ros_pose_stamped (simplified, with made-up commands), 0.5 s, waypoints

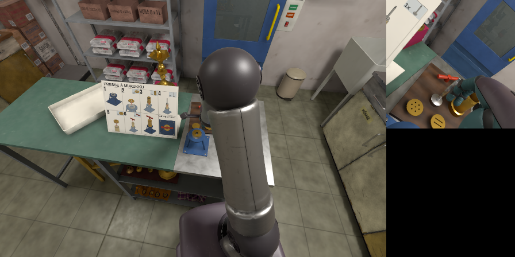R 571 36 157, 16 -1 -99, 98 -14 16, 65, tips 15 7 125, 24 86 125, 6 87 125, -10 40 66, -22 39 59. Base. Head -6 52. Camera 17 147 810, 61 -7 -79, -10 -99 0
pose: {position: {x: 0.5708, y: 0.0365, z: 0.1571}, orientation: {x: 0.752, y: 0.654, z: 0.058, w: 0.056}}
gripper: {position: 0.0650}
thumb: {thumb_x: 0.0147, thumb_y: 0.0066, thumb_z: 0.1246}
index: {index_x: 0.0241, index_y: 0.0863, index_z: 0.1253}
middle: {middle_x: 0.0063, middle_y: 0.0868, middle_z: 0.1251}
ring: {ring_x: -0.0101, ring_y: 0.0402, ring_z: 0.0660}
little: {little_x: -0.0215, little_y: 0.0391, little_z: 0.0591}
base: {forward: 0.0000, left: 0.0000, turn_left: 0.000}
head: {pan: -0.105, tilt: 0.906}

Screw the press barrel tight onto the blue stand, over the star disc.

pose: {position: {x: 0.6993, y: -0.0736, z: 0.1473}, orientation: {x: 0.682, y: 0.714, z: 0.094, w: 0.126}}
gripper: {position: 0.0649}
thumb: {thumb_x: 0.0147, thumb_y: 0.0065, thumb_z: 0.1246}
index: {index_x: 0.0240, index_y: 0.0865, index_z: 0.1253}
middle: {middle_x: 0.0063, middle_y: 0.0869, middle_z: 0.1251}
ring: {ring_x: -0.0101, ring_y: 0.0405, ring_z: 0.0665}
little: {little_x: -0.0212, little_y: 0.0391, little_z: 0.0591}
base: {forward: -0.0001, left: -0.0001, turn_left: 0.000}
